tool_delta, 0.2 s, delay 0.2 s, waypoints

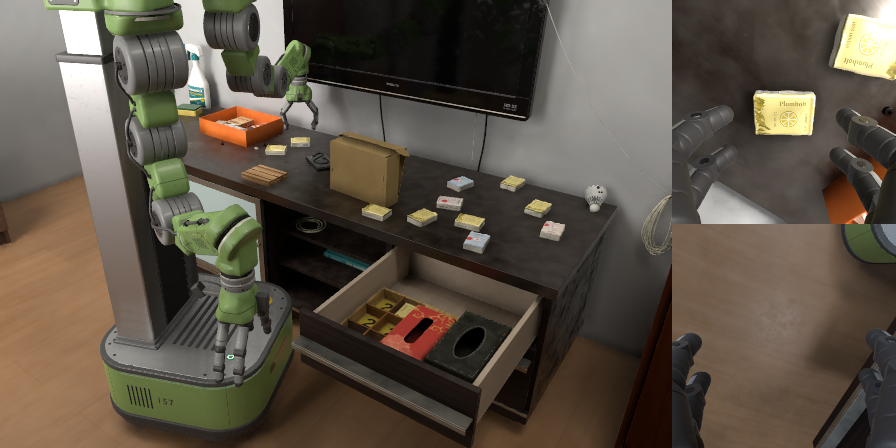R -170 725 855, 0 100 0, 24 0 97, 126, tips 18 -74 147, 18 74 147, -18 74 147, -18 -74 147. L -131 690 2055, 0 100 0, -100 0 -7, 82, tips 19 49 147, 18 -49 147, -18 -49 146, -18 49 147. Base. Camera 1271, 0 47 88, 100 0 0

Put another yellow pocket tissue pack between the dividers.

R500500500 L500500530500500502501t500500500i500499500m500500500r500500500 B500500500
